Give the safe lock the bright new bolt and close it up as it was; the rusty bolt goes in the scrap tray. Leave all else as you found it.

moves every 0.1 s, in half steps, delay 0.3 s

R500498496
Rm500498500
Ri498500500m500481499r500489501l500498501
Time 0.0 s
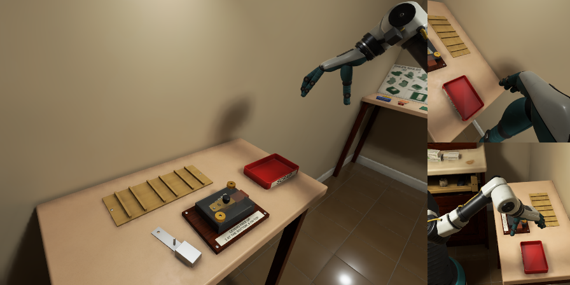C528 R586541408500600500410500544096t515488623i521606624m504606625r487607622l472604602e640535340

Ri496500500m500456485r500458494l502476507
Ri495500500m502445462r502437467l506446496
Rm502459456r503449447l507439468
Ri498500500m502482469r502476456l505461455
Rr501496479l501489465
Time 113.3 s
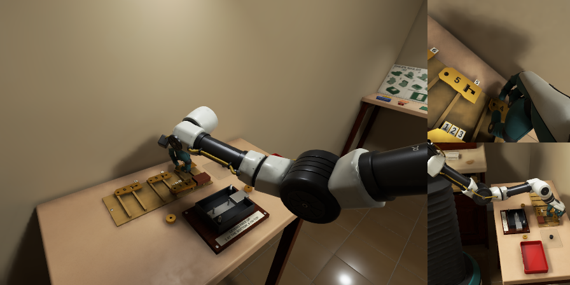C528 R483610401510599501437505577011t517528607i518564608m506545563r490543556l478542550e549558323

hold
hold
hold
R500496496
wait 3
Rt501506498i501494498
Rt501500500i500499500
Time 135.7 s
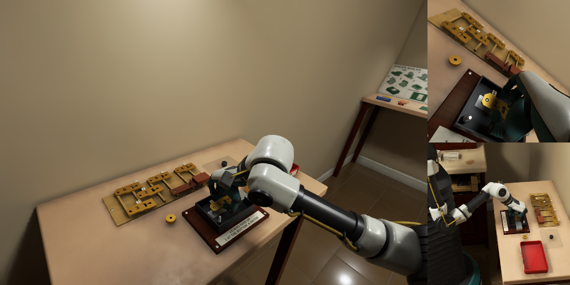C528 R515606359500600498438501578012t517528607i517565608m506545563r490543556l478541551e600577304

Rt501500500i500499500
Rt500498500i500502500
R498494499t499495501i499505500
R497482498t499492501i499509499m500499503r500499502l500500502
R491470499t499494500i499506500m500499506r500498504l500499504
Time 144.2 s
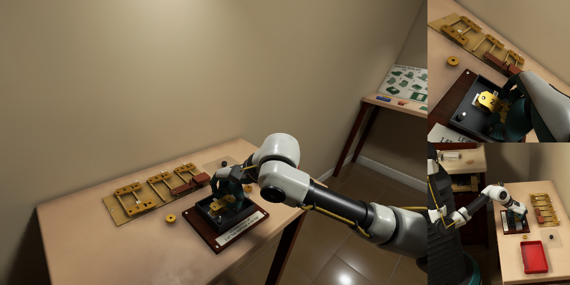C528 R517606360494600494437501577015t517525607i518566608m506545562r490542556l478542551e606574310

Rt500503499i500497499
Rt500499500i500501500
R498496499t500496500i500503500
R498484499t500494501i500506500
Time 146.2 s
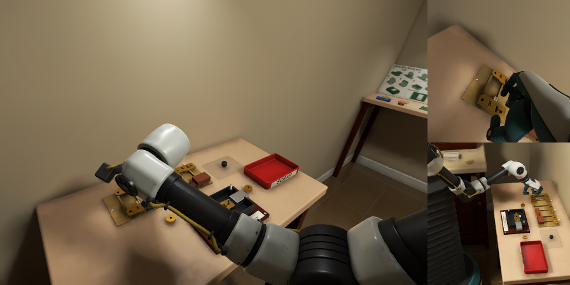C528 R462605353502600499436502577023t516520606i517574607m506543574r490540566l479539560e543569292

hold
hold
hold
hold
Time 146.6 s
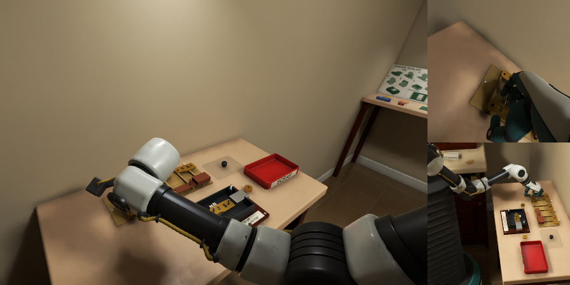C528 R460610353501600499436501577023t516520606i517574607m506543574r490540566l479539560e543569292

hold
hold
hold
R502496497
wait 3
R501502498500502500500
R500508500
R500508500500502500500
hold
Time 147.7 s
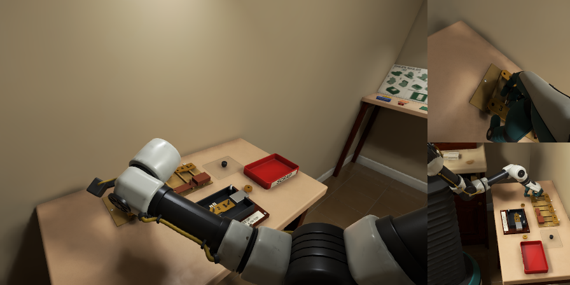C528 R460610353501600499436501577023t516520606i517574607m506543574r490540566l479539560e543569292

hold
hold
Rt501512500i501489501
hold
Rt501505500i500499500
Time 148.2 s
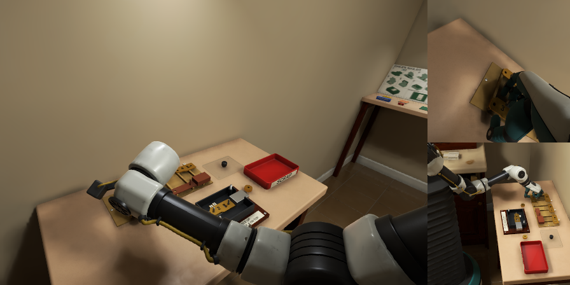C528 R460611353501600499437501577023t516520606i517574607m506543574r490540566l479539560e543569292

Rt500501499i500499498m500500499r500500499l500501499
Rt500505497i501494496m500500497r500500497l501500497
Rt501508496i502490496l501500497
Rt501509496m500500497r500500497l501501497
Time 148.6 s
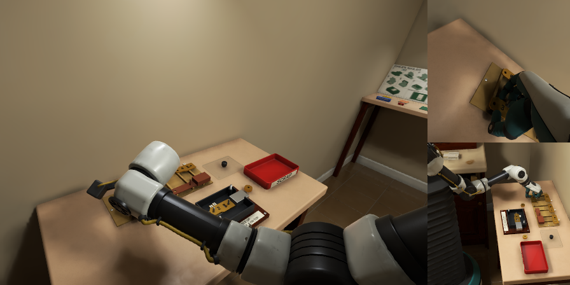C528 R460611353501600499437501577012t517529607i517568608m506543574r490540566l479539560e543569292

Rt502511495i502490496m500500497r500500497l501500497
Rm500500497r500500497l500500498
Rm500500497r500500497l500500498
Rm500500497r500500497l500500498
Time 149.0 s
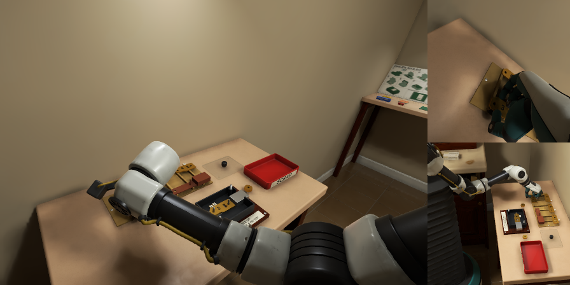C528 R460611353501600499437501577010t518529606i518566607m506543570r490540562l479540556e543569292

hold
Rt500510496m500500497r500501498l500501498
hold
R501492498
R501482498m500501498r499501499l500501499
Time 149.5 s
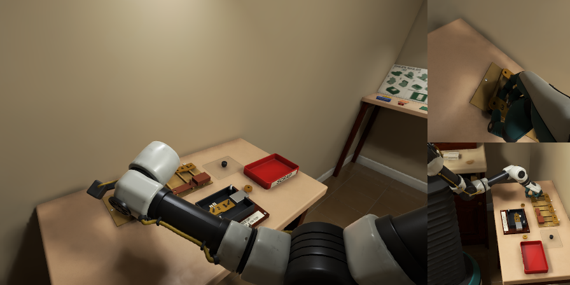C528 R460611353501600499437501577010t518529606i518566607m506544566r491540558l479539553e543569292

R504466498
R511450497
R534446498t500511495r500502499l500501499
R566452500
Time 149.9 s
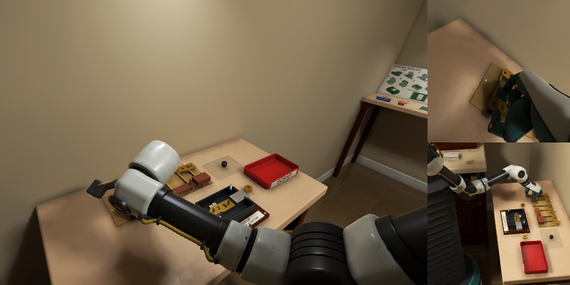C528 R460610354501600499437501577011t518529607i518566607m506544563r490541557l478541552e543569292

R595468502501500498500
R611480503
R616490503501500498500
R614494502501500498500
